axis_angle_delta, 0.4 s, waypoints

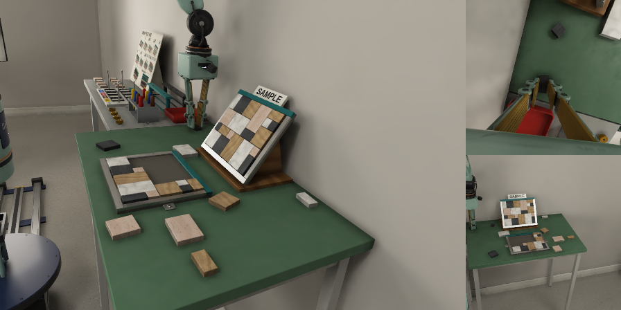R 754 -218 31, 0 0 -100, -98 -18 0, 24. Base. Camera 309 -1283 384, 46 80 -38, 88 -47 8

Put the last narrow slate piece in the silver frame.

position: -0.3 -0.5 1.9; rotation: -0.02 -0.06 -1.00 0.3; gripper: 1.9
base: 0.0 0.0 0.0
